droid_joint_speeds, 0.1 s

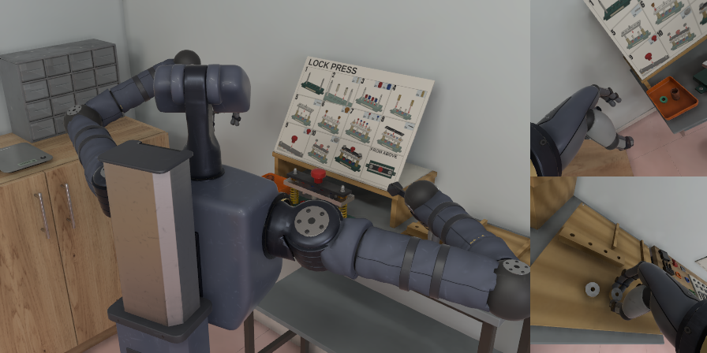R joints 123 95 -122 137 -127 82 -103, 406 -401 828, 1 0 -100, 85 -53 0, 20, tips 15 29 124, 23 63 125, 6 64 125, -10 40 63, -21 40 56. L joints 104 58 -78 98 86 -78 24, 573 274 1001, 0 0 -100, -96 29 0, 73, tips 15 -3 124, 24 -91 126, 6 -91 125, -10 -40 66, -22 -39 59. Torso joints 526. Base. Camera -777 -562 1561, 81 42 -42, 46 -89 -1

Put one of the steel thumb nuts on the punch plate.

[0.16, -0.09, 0.31, -0.01, 0.38, 0.22, -0.18, 0.95, 0.000, 0.000, 0.000, 0.000, 0.000, 0.000, 0.000, 0.000, 0.000, 0.000, 0.000, 0.000, 0.000, 0.000, 0.000, 0.00, 0.00, 0.00, 0.00, 0.00, 0.00, 0.00, 0.23, 0.000, 0.000, 0.000, 0.000, 0.000, 0.000, 0.000, 0.000, 0.000, 0.000, 0.000, 0.000, 0.000, 0.000, 0.000, 0.000, 0.000, 0.000, 0.00]
